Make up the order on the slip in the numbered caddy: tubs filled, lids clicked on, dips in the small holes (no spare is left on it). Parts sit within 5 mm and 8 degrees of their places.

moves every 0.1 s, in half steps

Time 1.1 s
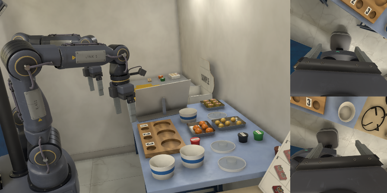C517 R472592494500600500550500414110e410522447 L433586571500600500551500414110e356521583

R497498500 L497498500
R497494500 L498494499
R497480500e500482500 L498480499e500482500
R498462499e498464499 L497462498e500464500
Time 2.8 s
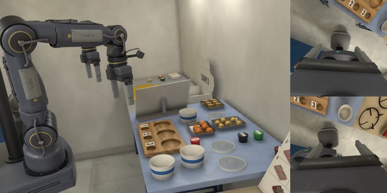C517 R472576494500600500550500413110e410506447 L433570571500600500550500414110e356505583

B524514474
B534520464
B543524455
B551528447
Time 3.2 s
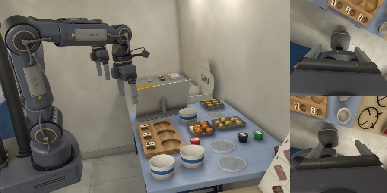C517 R477576496500600500542500409110e411506455 L446570576500600500542500409110e371505596

B556530441
B559532438
B561533436
B563534434
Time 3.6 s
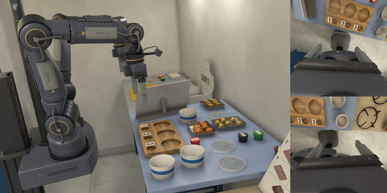C517 R487576499500600500528500404110e416506470 L468570583500600500528500404110e400505616

B561532436
B558530440
B550527448
B542524455
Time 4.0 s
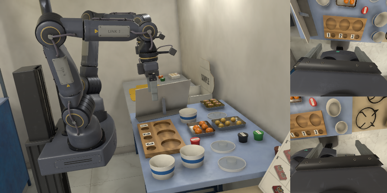C517 R500576500499600500509500400110e423506483 L498570586499600500509500400110e432505629

B534520462
B525515472
B515508485
hold
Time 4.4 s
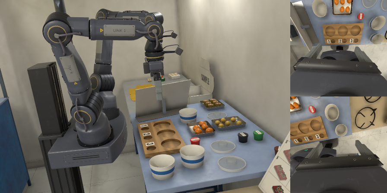C517 R505576500500600500500500400110e427506490 L509570586499600500500500400110e448505634

hold
hold
hold
hold
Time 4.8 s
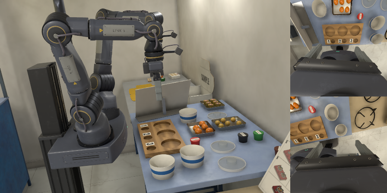C517 R504576499500600500500500400110e427506489 L509570585500600500500500400110e449505634

hold
hold
hold
L498500530
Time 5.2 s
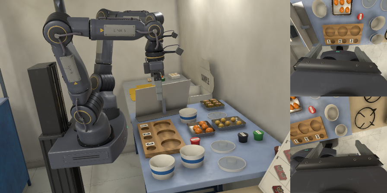C517 R505576499500600500500500400110e428506489 L509570585500600500500500400110e449505634

L499500563
L500500593
L499500605
L500502610
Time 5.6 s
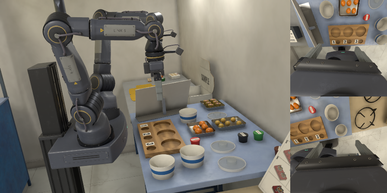C517 R505576499500600500500500400110e428506490 L510570601500600500500500400110e442505641

L501502612
L501502609
L500500610
L498502609
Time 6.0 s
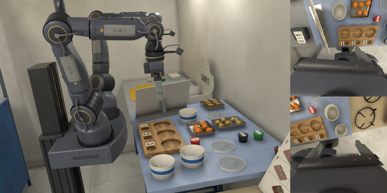C517 R505576499500600500500500400110e428506489 L510571624500600500500500400110e435506646

L500502610
L500500606
L500500603
L500500586
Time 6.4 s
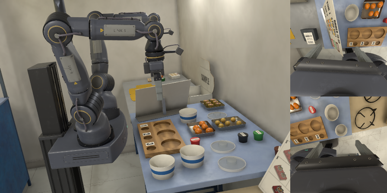C517 R505576499500600500500500400110e428506489 L510571646500600499500499400110e432506647

L499500563
L500500534
hold
L498498499501500498500
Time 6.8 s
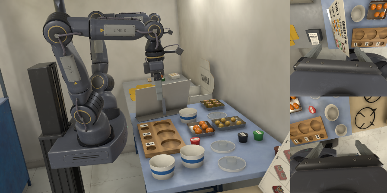C517 R505576499500600500500500400110e428506489 L511572655500600500500500400110e433506647

hold
R498504499
R498530496
R495562494
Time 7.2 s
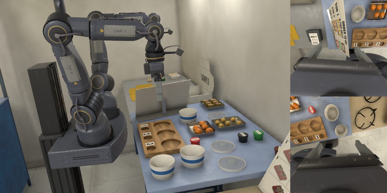C517 R505578499500600500500500400110e428506489 L511572654500600500500500400110e433506647

R491590491
R491600489
R489606487 L497500500
R488608489
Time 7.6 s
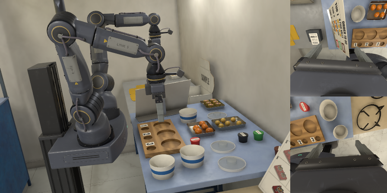C517 R503598497499600500500500400110e433506488 L511572654500600500500500400110e433506647

R488608489
R490608490
R491606489
R490602490
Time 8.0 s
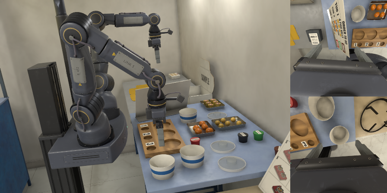C517 R502620495499600500500500400110e445509485 L511572654500600500500500400110e433506647

R491584491
R492564494
R495532497
hold
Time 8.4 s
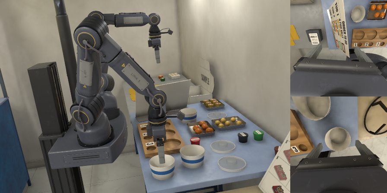C517 R500634494499600500500500400110e455513482 L511572654500600500500500400110e433506647

hold
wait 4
R498498499
hold
hold
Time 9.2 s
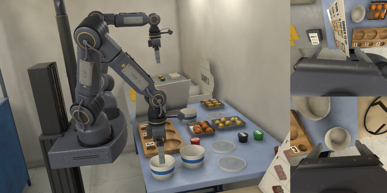C517 R500634493500600500500500400110e455513482 L511572654500600500500500400110e433506647

hold
R498520503
R498540506
R498548506
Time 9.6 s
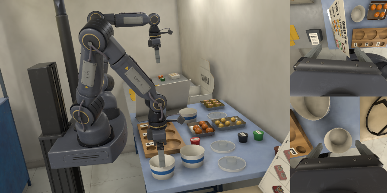C517 R500638494500600500500500400110e459514481 L510572654500600500500500400110e433506647

R499542502
R497536500
R497532500
R500520500
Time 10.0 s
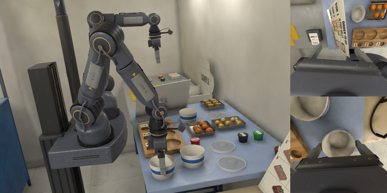C517 R500647494500600500500500400110e467518481 L511572654500600500500500400110e433506647

hold
R497500500
R497498500501502498481
hold
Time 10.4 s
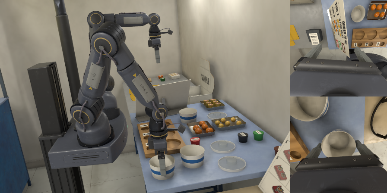C517 R501647494500600500500500400110e468519481 L510572654500600500500500400110e433506647

R498498499500500500500
hold
hold
hold
R497500500
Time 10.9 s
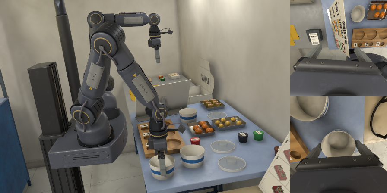C517 R500647494500600500500500400109e468519481 L511572654500600500500500400110e433506647

hold
hold
hold
hold
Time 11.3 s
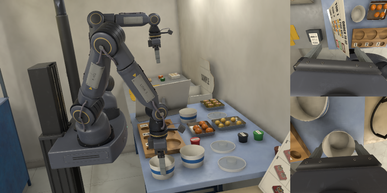C517 R500647494500600500500500400095e468519481 L511572654500600500500500400110e433506647

hold
R500470510
R503446527498500499500
R508446565
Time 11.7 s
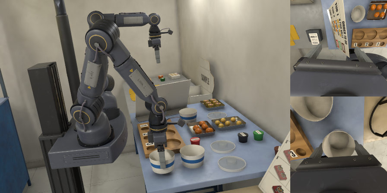C517 R501640498501600499500499400094e463516482 L510572654500600500500500400110e433506647

R509470597e513492529
R512488617
R512496617
R510498620
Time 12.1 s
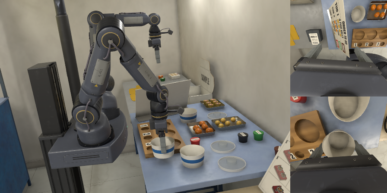C517 R504638521500600499500499400094e469515490 L511572654500600500500500400110e433506647

R508498619
R509498617
R511496616
R512496617
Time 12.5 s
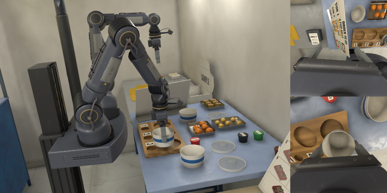C517 R506638545500600499500499400094e479517503 L511572654500600500500500400110e433506647

R511496619
R511498616
R510498613
R510498596e526524556
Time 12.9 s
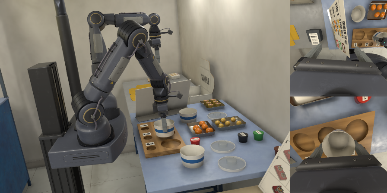C517 R508637566500600499500499400094e485520519 L511572655500600500500500400110e432506647

R506498573
R502498538
hold
hold
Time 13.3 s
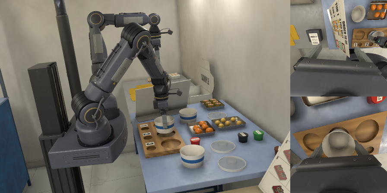C517 R509637576500600499500499400094e488523525 L511572655500600500500500400110e432506647

hold
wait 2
R498498496
hold
hold
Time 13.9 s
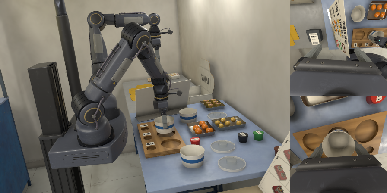C517 R509637576500600499500499400094e488523525 L511572655500600500500500400110e432506647

hold
R498510499502500501500
R501522498
R501528498
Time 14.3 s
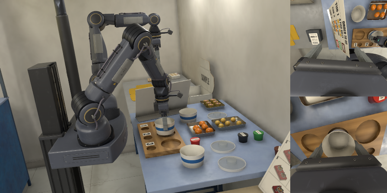C517 R509640576500600500500500400094e489524525 L511572655500600500500500400110e432506647

R498524499
R497524498
R498522499501500498516
R498514499
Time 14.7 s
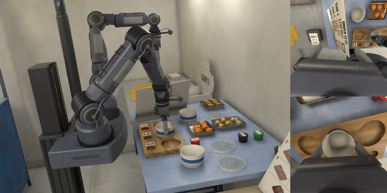C517 R509645576500600500500500400095e491526528 L511572655500600500500500400110e432506647

hold
hold
hold
hold
R498466499
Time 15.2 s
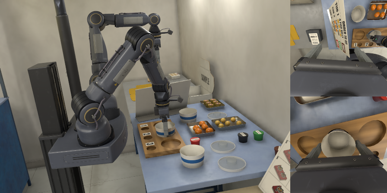C517 R509645576500600500500500400110e491527528 L511572655500600500500500400110e432506647

R500432497499498502500
R500406493
R503402482
R513420455
